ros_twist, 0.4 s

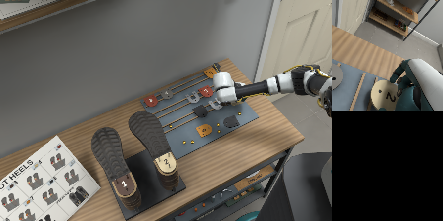R 177 -614 827, 7 -11 -99, -96 -28 -4, 33, tips 15 14 111, 15 79 112, 6 45 64, -10 43 57, -22 42 51. Base. Camera 435 265 1956, 5 -59 -81, -100 2 -7

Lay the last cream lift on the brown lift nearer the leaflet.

twist: {linear: {x: 0.165, y: 0.090, z: 0.131}, angular: {x: -0.01, y: 0.03, z: 1.06}}
gripper: {position: 0.018}
thumb: {thumb_x: 0.000, thumb_y: 0.000, thumb_z: 0.000}
index: {index_x: 0.000, index_y: 0.000, index_z: 0.000}
middle: {middle_x: 0.000, middle_y: -0.001, middle_z: -0.004}
ring: {ring_x: 0.000, ring_y: 0.002, ring_z: -0.002}
little: {little_x: 0.000, little_y: 0.000, little_z: 0.000}
cmd_vel: {linear: {x: 0.000, y: 0.000}, angular: {z: 0.000}}
